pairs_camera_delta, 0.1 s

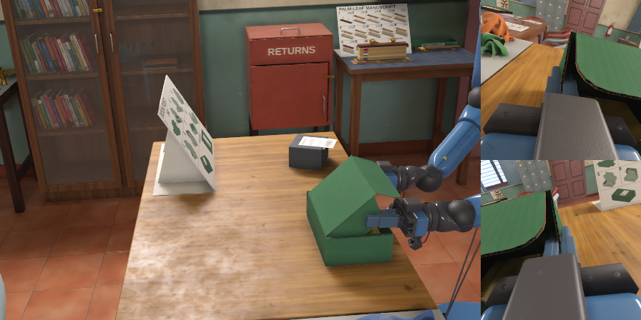R 289 51 1518, -100 0 -4, -4 -38 93, 6. L 303 138 1316, -99 2 -11, -11 -43 90, 6. Base. Camera 788, -4 -91 -41

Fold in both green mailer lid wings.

R: position x=+0 y=-1 z=+0 rotation rx=+0.1 ry=+0.2 rz=-0.5 grip=+40 | L: position x=+1 y=+2 z=+0 rotation rx=+0.1 ry=-0.1 rz=-0.4 grip=-6 | base forward=+0 left=+0 turn_left=+0.0
